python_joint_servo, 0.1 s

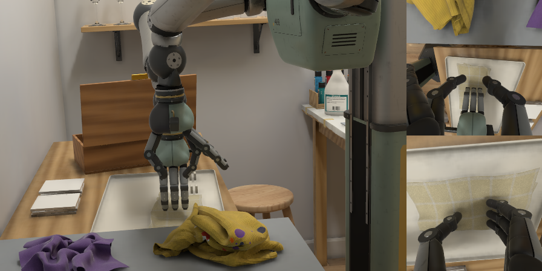R joints 82 5 -110 94 -68 -10 98, 431 38 40, 1 3 -100, 17 98 3, 46, tips 0 -33 145, 23 31 146, 0 31 146, -23 31 146. L joints 107 37 -122 118 -66 2 -23, 452 186 150, -1 1 -100, 98 -18 -1, 30, tips 0 25 145, 23 -103 129, 0 -23 147, -23 -102 130. Torso joints 745. Base. Camera 666 1471 511, -21 -95 -22, -97 22 -5
right.servo_j([1.437, 0.083, -1.923, 1.633, -1.185, -0.168, 1.713])
right.gripper.move(0.046)
right.move_thumb(0.000, -0.033, 0.145)
right.move_index(0.023, 0.031, 0.146)
right.move_middle(0.000, 0.031, 0.146)
right.move_ring(-0.023, 0.031, 0.146)
left.servo_j([1.866, 0.640, -2.124, 2.053, -1.144, 0.043, -0.393])
left.gripper.move(0.030)
left.move_thumb(0.000, 0.025, 0.145)
left.move_index(0.023, -0.103, 0.129)
left.move_middle(0.000, -0.023, 0.147)
left.move_ring(-0.023, -0.102, 0.130)
torso.move(0.745)
base.move(0.000, 0.000, 0.000)

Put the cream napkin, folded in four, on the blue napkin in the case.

right.servo_j([1.417, 0.079, -1.937, 1.609, -1.166, -0.182, 1.694])
right.move_ring(-0.023, 0.032, 0.147)
left.gripper.move(0.031)
left.move_ring(-0.023, -0.103, 0.129)
